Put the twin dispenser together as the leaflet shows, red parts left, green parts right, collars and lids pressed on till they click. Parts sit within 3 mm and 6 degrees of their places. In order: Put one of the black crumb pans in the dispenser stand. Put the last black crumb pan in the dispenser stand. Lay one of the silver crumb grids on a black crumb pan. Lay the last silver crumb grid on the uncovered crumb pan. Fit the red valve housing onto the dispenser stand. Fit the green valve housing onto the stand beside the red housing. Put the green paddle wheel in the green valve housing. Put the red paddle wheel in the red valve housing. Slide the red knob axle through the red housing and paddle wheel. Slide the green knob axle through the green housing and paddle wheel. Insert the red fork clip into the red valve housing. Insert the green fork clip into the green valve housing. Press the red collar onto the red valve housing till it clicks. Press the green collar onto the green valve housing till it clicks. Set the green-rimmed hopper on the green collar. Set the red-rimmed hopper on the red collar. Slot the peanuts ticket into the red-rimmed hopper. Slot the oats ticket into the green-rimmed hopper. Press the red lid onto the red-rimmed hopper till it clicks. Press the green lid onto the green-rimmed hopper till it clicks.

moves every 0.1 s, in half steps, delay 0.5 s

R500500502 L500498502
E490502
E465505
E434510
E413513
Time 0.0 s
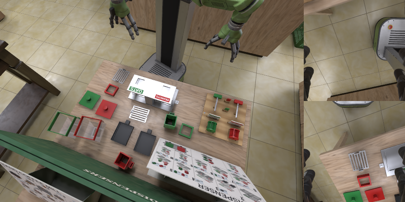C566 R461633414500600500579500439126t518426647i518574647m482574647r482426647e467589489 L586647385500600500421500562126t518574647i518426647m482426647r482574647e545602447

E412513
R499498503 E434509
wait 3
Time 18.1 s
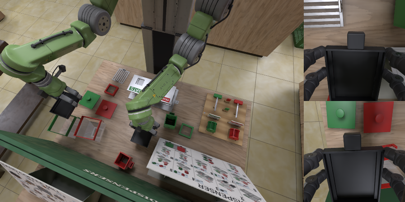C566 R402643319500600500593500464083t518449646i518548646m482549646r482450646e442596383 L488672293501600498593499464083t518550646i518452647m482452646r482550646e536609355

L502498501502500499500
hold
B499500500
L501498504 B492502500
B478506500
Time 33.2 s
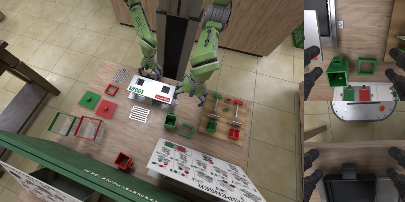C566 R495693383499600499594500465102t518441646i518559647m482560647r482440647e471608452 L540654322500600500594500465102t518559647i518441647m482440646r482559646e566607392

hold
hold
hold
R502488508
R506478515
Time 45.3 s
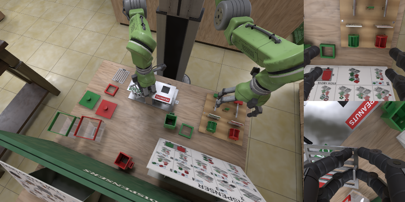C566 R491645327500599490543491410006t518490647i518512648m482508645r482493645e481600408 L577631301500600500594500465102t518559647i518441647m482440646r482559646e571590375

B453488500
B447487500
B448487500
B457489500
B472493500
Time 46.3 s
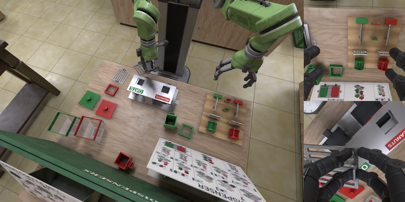C566 R494644359500599489543490410006t518490647i518512648m482508645r482493645e484600436 L581630334500600499594500465102t518559647i518441647m482440646r482559646e575590403

hold
hold
hold
hold
hold
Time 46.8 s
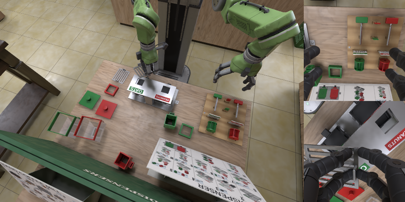C566 R494646355500600491543492410006t518490647i518512648m482508645r482493645e484600438 L580632330500600501594500465102t518559647i518441647m482440646r482559646e575590406

R510506514502484501500
R523512533503466503500
R535518551504450505500
R540524557505440505500
R543530561505434505500
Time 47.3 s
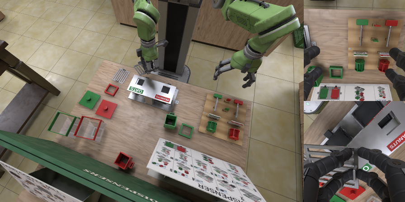C566 R494645358500599490543491410006t518490647i518512648m482508645r482493645e484600438 L581631332500600500594500465102t518559647i518441647m482440646r482559646e575590406

R544536556505436505500
R544546554506438507500
R543552552504440507500
R541554545500438508500
R538556533498434509500
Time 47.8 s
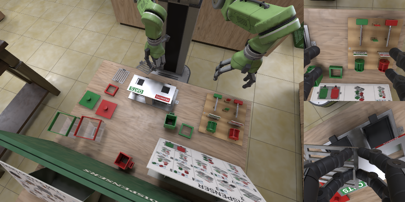C566 R502650367500600493574496433006t518490647i518512648m482508645r482493645e485603444 L581631332500600500594500465102t518559647i518441647m482440646r482559646e575590406

R534554518499430511500
R528550503499426511500
R522542488499422513500
R518538481499420513500
R514532475502420514500
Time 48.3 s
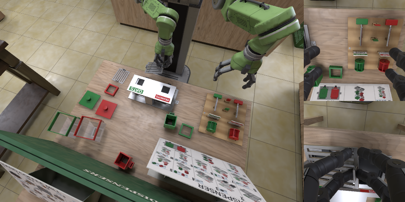C566 R513663379496600494598503482006t518490647i518512648m482508645r482493645e485608453 L581631332500600500594500465102t518559647i518441647m482440646r482559646e575590406

R512532474502420514500
R509528471502420516500
R504528470504424515500
R501522473503438512500
R496518478502456508500
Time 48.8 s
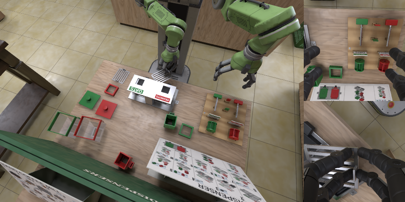C566 R519675377490599490587514548006t518490647i518512648m482508645r482493645e488612452 L581631332500600500594500465102t518559647i518441647m482440646r482559646e575590406

R497510488499476504500
hold
hold
hold
R496498499501502502500
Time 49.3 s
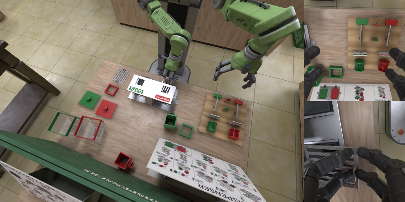C566 R521682370486598486540518590006t518490647i518512648m482508645r482493645e492613446 L581631332500600500594500465102t518559647i518441647m482440646r482559646e575590406

R491498496503502503500
R492500492505502503500
R493504489
R495508489502500499500
R495508489501500498500
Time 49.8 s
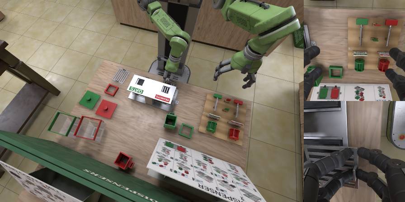C566 R520683368485598485533519592006t518490647i518512648m482508645r482493645e492613445 L581631332500600500594500465102t518559647i518441647m482440646r482559646e575590406

R500508492
R502506493498500499500
R499506498494500491500
R494510502492500486500
R493508504494500487500
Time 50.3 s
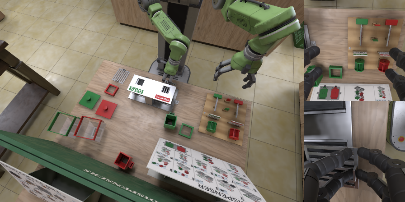C566 R519685365484598488534517593006t518490647i518512648m482508645r482493645e493612441 L581631332500600500594500465102t518559647i518441647m482440646r482559646e575590406

R495504504
hold
hold
hold
Rm500509500r500491500
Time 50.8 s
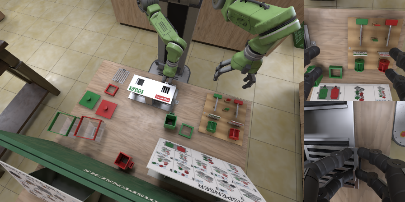C566 R518687364490598485535517592006t518490647i518512648m482508645r482493645e492612442 L581631332500600500594500465102t518559647i518441647m482440646r482559646e575590406

Rm500508499r500492499
Rr500492499
Rm500507500r500493500
Rm500501502r500498502
Rm500499502r500500502
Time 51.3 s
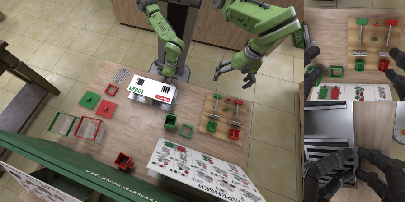C566 R518688364492599485536517592006t518490647i518512648m482508645r482493645e491613443 L581631332500600500594500465102t518559647i518441647m482440646r482559646e575590406

hold
Rm500498501
hold
hold
R496498499490498501500m500499500
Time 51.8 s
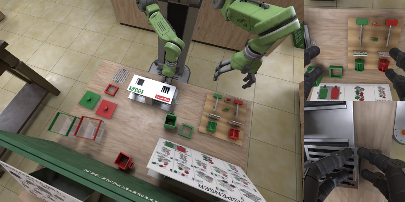C566 R518688364492598485536517592006t518490647i518512648m482517645r482484646e491613443 L581631332500600500594500465102t518559647i518441647m482440646r482559646e575590406

R493498496478498502500
R492498494472498505500
R494496491474500509500i500499500
R495496491474500509500
R495498491474500509500
R495498491474500509500
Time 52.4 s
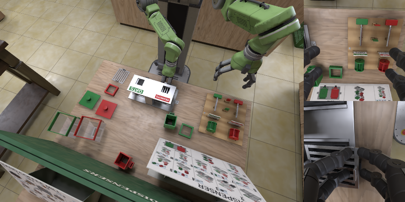C566 R518687364492598483535519592006t518490647i518512648m482515647r482485646e491613444 L581631332500600500594500465102t518559647i518441647m482440646r482559646e575590406

R496498493475500509500
R497500497483500507500
R498500499
hold
R499498504
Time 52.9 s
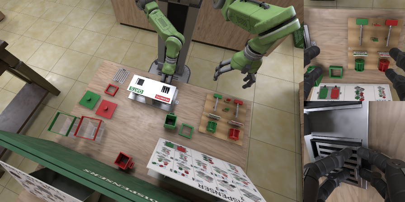C566 R516687360485591461532542585006t518490647i518512648m482515647r482485646e488616451 L581631332500600500594500465102t518559647i518441647m482440646r482559646e575590406

hold
hold
hold
R501486512
R505472519
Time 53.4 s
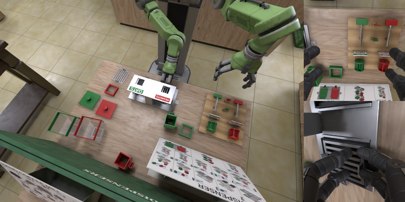C566 R516687359481585450530553579005t518490647i518512648m482515647r482485646e488617454 L581631332500600500594500465102t518559647i518441647m482440646r482559646e575590406

R506466521
R505472517
R503484512
hold
hold
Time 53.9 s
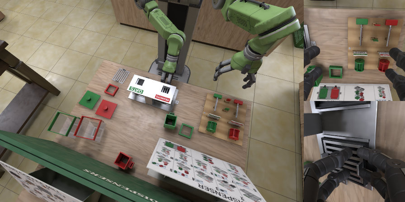C566 R516685360481585451530553579005t518490647i518511648m482515647r482485646e487617455 L581631332500600500594500465102t518559647i518441647m482440646r482559646e575590406

hold
R499498502
R497498505499502498500t500496500i500503498r500501500
R490500515495516491500t500490500i500508498m500505500r500495500
R479502531493532483500t500489500i500510499m500507500r500493500
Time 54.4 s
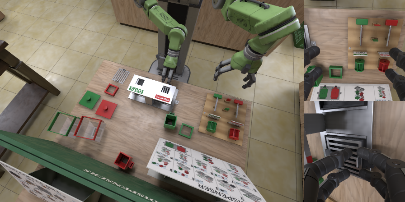C566 R517680363481585450530553579005t518490647i518511648m482515647r482485646e486617457 L581631332500600500594500465102t518559647i518441647m482440646r482559646e575590406

R469502546491548475500t500492500m500507500
R464500551490558470500i500505500
R459502555489564468500
R456502553489566468500
R456500551489566466500
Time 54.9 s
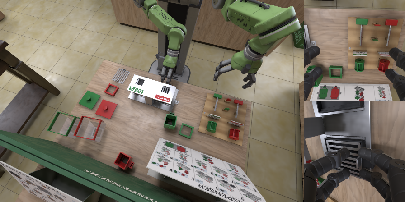C566 R516681364481585450538553576015t518484647i518515646m482516647r482484646e486617458 L581631332500600500594500465102t518559647i518441647m482440646r482559646e575590406

R455498548491566465500
R452496544492566463500
R450492538492566463500e482496546
R447490533494566464500e491496542
R445488527498566463500e500494537
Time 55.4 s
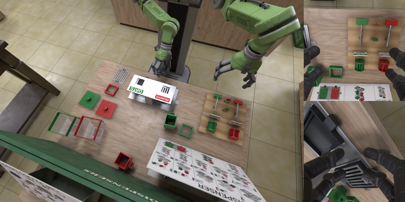C566 R506681377479586453583541538028t518478647i518522646m482522647r482478646e478617469 L581631332500600500594500465102t518559647i518441647m482440646r482559646e575590406

R442486522501566465500e511490532
R441488520501566466500e518492526
R440490516502568468500e522494519
R438490515502568470500e526498512
R438492515501568473500
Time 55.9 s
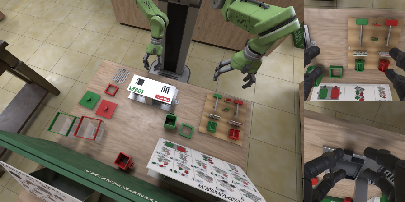C566 R494679387482590460598511481028t518478647i518522646m482522647r482478646e473615481 L581631332500600500594500465102t518559647i518441647m482440646r482559646e575590406

R438494515501570475500
R440498514504572476500
R439500512504572478500
R439502510505572480500
R439508510505572482500
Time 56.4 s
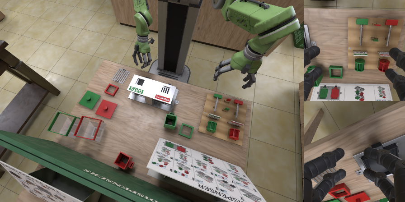C566 R477677392489595470564484425028t518478647i518522646m482522647r482478646e479613487 L581631332500600500594500465102t518559647i518441647m482440646r482559646e575590406

R442512507504574484500
R450520507505572486500
R464526506503558489500
R480526501502542493500
R492516500501522498500
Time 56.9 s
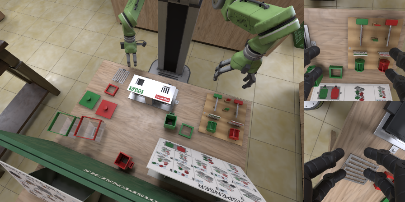C566 R463677395493597479509480403028t518478647i518522646m482522647r482478646e484613484 L581631332500600500594500465102t518559647i518441647m482440646r482559646e575590406

hold
hold
hold
R499518498
R499536496
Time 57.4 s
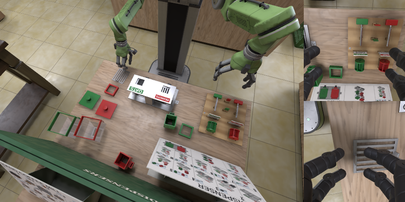C566 R453683396494599486458484410028t518478647i518522646m482522647r482478646e484614477 L581631332500600500594500465102t518559647i518441647m482440646r482559646e575590406

R496546495
R496542495
R498532499
R500518500
R500508500
hold
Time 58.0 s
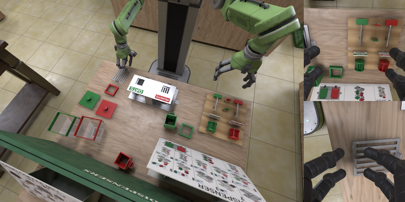C566 R453687395494599486458484411028t518478647i518522646m482522647r482478646e484615475 L581631332500600500594500465102t518559647i518441647m482440646r482559646e575590406

hold
hold
hold
Rt500510500i500491500m500491500r500509500
Rt500512500i500490501m500488499r500512499
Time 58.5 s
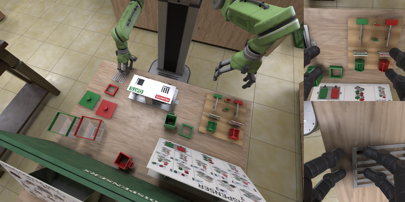C566 R453694394494599486458484411028t518478647i518522646m482522647r482478646e483616473 L581631332500600500594500465102t518559647i518441647m482440646r482559646e575590406

Ri500490500m500488499r500512499
Ri500493500m500488498r500512498
Rm500492498
Rm500493498
Rm500490496r500508497
Rm500486494r500511495
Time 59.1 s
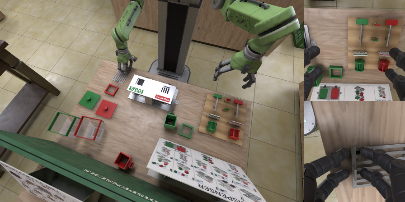C566 R452694394494599486458484411009t518489647i518514647m482512646r482488646e483616473 L581631332500600500594500465102t518559647i518441647m482440646r482559646e575590406

Rm500484493r500514493
Rm500484492r500517492
Rm500483491r500517491
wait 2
R501490502
R501480502
R501466502
R499458502
R499454502
R501460502
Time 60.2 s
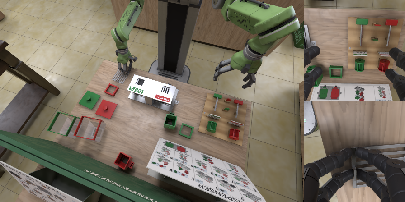C566 R453694394494599486458484411003t518490647i518510647m482507646r482493645e483616474 L581631332500600500594500465102t518559647i518441647m482440646r482559646e575590406

R501476502
hold
hold
hold
R501498502
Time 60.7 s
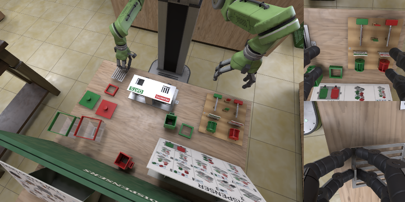C566 R452686394494599485458484411003t518490647i518510647m482508646r482493645e483615475 L581631332500600500594500465102t518559647i518441647m482440646r482559646e575590406

R504496501
R523492500500502500500
R545488498498502499500
R570482498497502497500
R586480497496502495500
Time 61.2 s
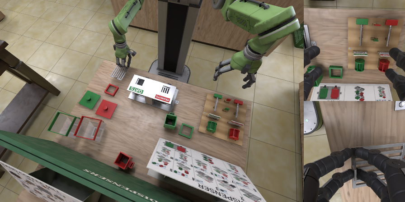C566 R452683394494599486458484411003t518490647i518510647m482508646r482493645e483614475 L581631332500600500594500465102t518559647i518441647m482440646r482559646e575590406

R596480495496498493500
R597486492494496493500
R597490484496492493500
R592496473496490493500e487510475 Le500498500
R580504458498490494500
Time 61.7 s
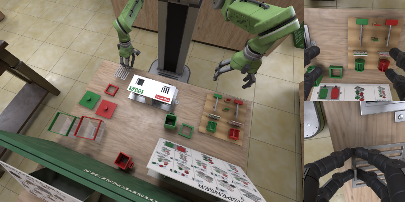C566 R461681393494599485456484411003t518490647i518510647m482508646r482493645e483614477 L581631332500600500594500465102t518559647i518441647m482440646r482559646e575590406

R562514452498490494500
R534520451499492496500 L501498502
R510522462499496496500
R499512480
hold
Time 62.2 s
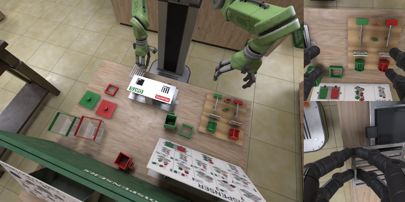C566 R487678388500598481460483410003t518490647i518510647m482508646r482493645e479614475 L581631332500600500594500465102t518559647i518441647m482440646r482559646e575590406

R499500502
hold
R500500500
R496504493502498499500
R492508486503498497500
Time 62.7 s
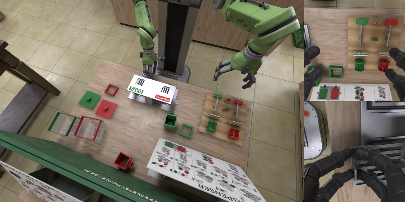C566 R494682379503598481464484408003t518490647i518510647m482508646r482493645e480615467 L581631332500600500594500465102t518559647i518441647m482440646r482559646e575590406

R491510482503498497500
R492512486
R492510494
R492506500501500502500
R496506501503500510500
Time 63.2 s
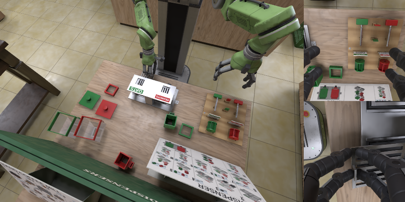C566 R493683378504598482464485408003t518490647i518510647m482508646r482493645e480615464 L581631332500600500594500465102t518559647i518441647m482440646r482559646e575590406

R502510499504500515500
R506508498504500514500
R504504499
hold
hold
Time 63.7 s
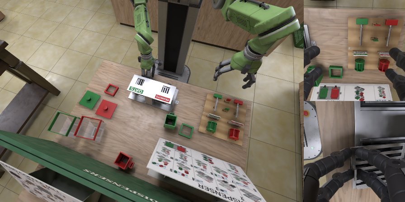C566 R491686375504599484465486407003t518490647i518510647m482508646r482493645e481616461 L581631332500600500594500465102t518559647i518441647m482440646r482559646e575590406

hold
Rm500509500r500491500
Rm500508499r500492499
Rm500508499r500492499
Rm500507500r500493500
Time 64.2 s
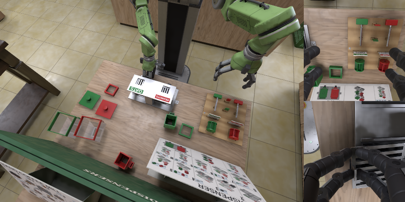C566 R492688374497599486466486407003t518490647i518510647m482508646r482493645e481616459 L581631332500600500594500465102t518559647i518441647m482440646r482559646e575590406

Rm500502501r500498502
Rm500499502r500500502
Rr500502502
hold
hold
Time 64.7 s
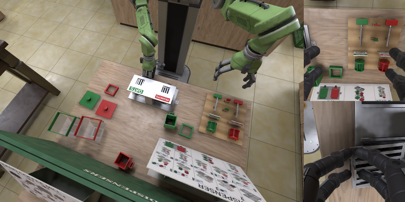C566 R492688375497599486466486407003t518490647i518510647m482514645r482486644e481616459 L581631332500600500594500465102t518559647i518441647m482440646r482559646e575590406

hold
R499498496493502504500
R496498495484502509500
R496498493478500510500
R496498495478500510500
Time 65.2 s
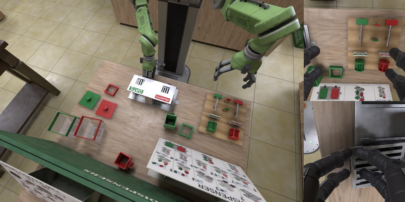C566 R492688375497599486466486407004t518490647i518510647m482515647r482485647e481616459 L581631332500600500594500465102t518559647i518441647m482440646r482559646e575590406

R496498493477500508500
R496498493477500508500
R496498493477500508500
R498498492477500508500
R496498495475500509500
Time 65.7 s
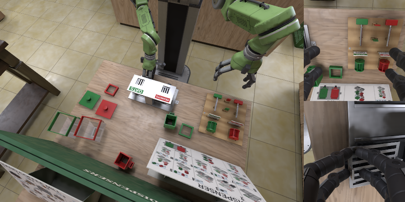C566 R491687373491597476466474409003t518490647i518510647m482515647r482485647e481616462 L581631332500600500594500465102t518559647i518441647m482440646r482559646e575590406

R496498495477500508500
R497498497485500504500
R498500499494500502500
R499502502
R501500504
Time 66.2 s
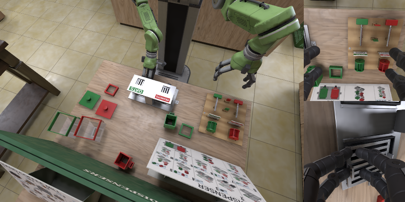C566 R490687370484589458469455416003t518490647i518510647m482515647r482485647e479617469 L581631332500600500594500465102t518559647i518441647m482440646r482559646e575590406

hold
hold
hold
R504478515
R505456528
